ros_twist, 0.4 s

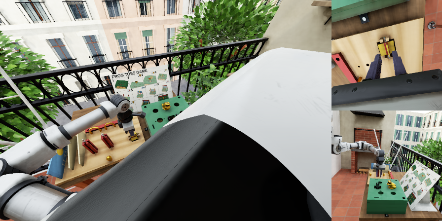R 615 -155 89, 1 0 -100, -93 36 -1, 26. Base. Camera 227 -55 639, 49 -47 -73, -69 -72 0

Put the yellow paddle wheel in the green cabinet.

twist: {linear: {x: -0.004, y: -0.002, z: -0.069}, angular: {x: 0.01, y: 0.01, z: 0.00}}
gripper: {position: 0.026}
cmd_vel: {linear: {x: 0.000, y: 0.000}, angular: {z: 0.000}}
